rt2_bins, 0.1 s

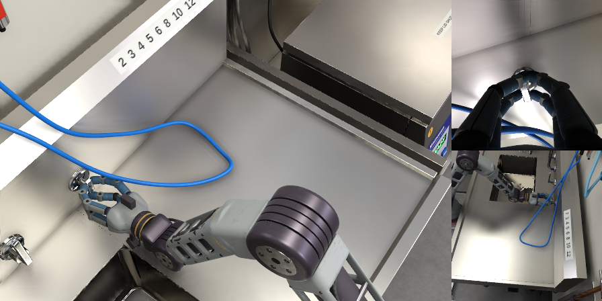R 1025 49 87, 99 0 -15, 3 97 24, 0, tips 18 -2 147, 18 7 148, -18 12 145, -18 -14 146. Camera 393 385 1189, 35 -45 -82, -80 -60 0

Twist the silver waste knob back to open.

0 128 127 128 167 128 122 255 128 128 128 128 128 128 128 128 128 128 128 128
